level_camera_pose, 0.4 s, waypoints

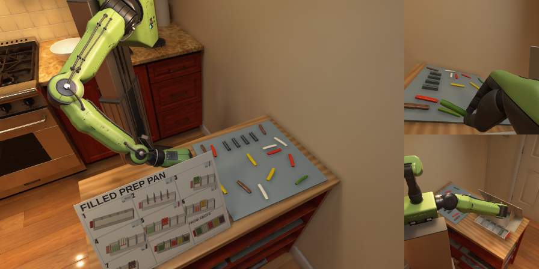R -62 720 591, 35 88 32, 93 -36 -2, 0, tips 15 37 124, 16 54 126, 7 45 64, -10 42 57. Base. Camera 830, -1 69 72, 100 1 0
R485680398535588532593464498000t500500500i500500500m500500500r500500500 B500500500

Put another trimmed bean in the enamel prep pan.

R469678405529577558594465500000t501508497i501492497
